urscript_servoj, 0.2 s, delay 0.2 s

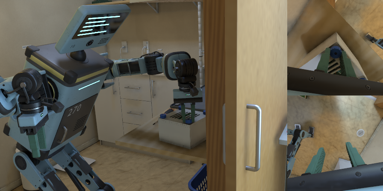R joints 128 103 -73 129 105 -110 5, 289 -473 172, 0 0 -100, 39 -92 0, 50. L joints 128 1 -92 53 -83 94 161, 617 10 123, 0 1 -100, -94 -34 0, 24. Torso joints 355. Base. Camera 939 -1121 542, -40 88 -26, 92 39 -7
servoj([2.2349, 1.8039, -1.2702, 2.2543, 1.8269, -1.9151, 0.0898]) # right
rq_move(138) # right
servoj([2.2367, 0.0234, -1.5973, 0.9202, -1.4566, 1.6376, 2.8170]) # left
rq_move(200) # left
set_torso([0.355])
set_base([0.000, 0.000, 0.0000])

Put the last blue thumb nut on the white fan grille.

servoj([2.2302, 0.0204, -1.5841, 0.9117, -1.4727, 1.6415, 2.3023]) # left
rq_move(254) # left
